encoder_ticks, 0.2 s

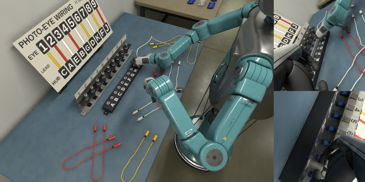R joints 59 0 -87 64 -18 -65 24, 624 -7 50, 68 -58 -45, 67 74 4, 8, tips 17 30 106, 19 61 108, 6 45 63. L joints 13 60 9 124 82 -84 -14, 391 322 194, 0 0 -100, -70 71 0, 14, tips 17 -26 107, 17 -68 107, 6 -43 75. Torso joints 350. Base. Camera 225 806 909, 26 -54 -80, -90 -43 0
2724,2050,1058,2775,1838,1307,2324,8,17,30,106,19,61,108,6,45,63,2196,2732,2148,3463,2985,1093,1887,14,17,-26,107,17,-68,107,6,-43,75,350,0,0,2048

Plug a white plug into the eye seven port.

2720,2050,1059,2798,1836,1285,2318,9,18,30,106,18,64,108,7,45,69,2196,2732,2148,3463,2984,1094,1887,14,17,-26,107,17,-68,107,6,-43,74,350,0,0,2048
